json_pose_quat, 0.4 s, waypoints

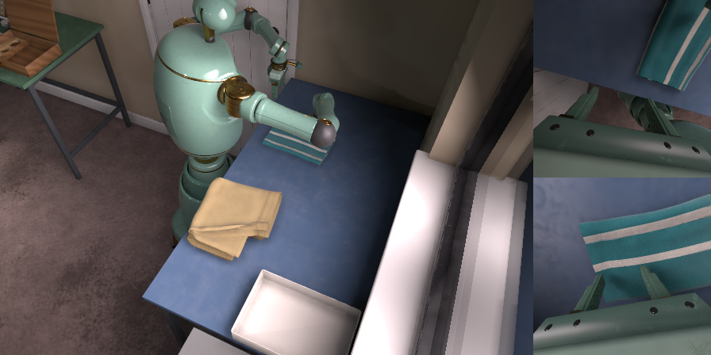R 408 -290 47, -1 0 -100, -55 84 0, 64. L 367 -19 150, 0 -1 -100, -76 -65 0, 81. Base. Camera -404 -1280 1338, 31 55 -77, 87 -49 0
{"right": {"position": [0.408, -0.290, 0.047], "rotation": [0.004, 0.285, -0.959, -0.001], "gripper": 0.064}, "left": {"position": [0.367, -0.019, 0.150], "rotation": [0.003, 0.907, -0.421, 0.001], "gripper": 0.081}, "base": [0.000, 0.000, 0.000]}

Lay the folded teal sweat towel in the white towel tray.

{"right": {"position": [0.407, -0.290, 0.027], "rotation": [0.001, 0.285, -0.959, -0.004]}}
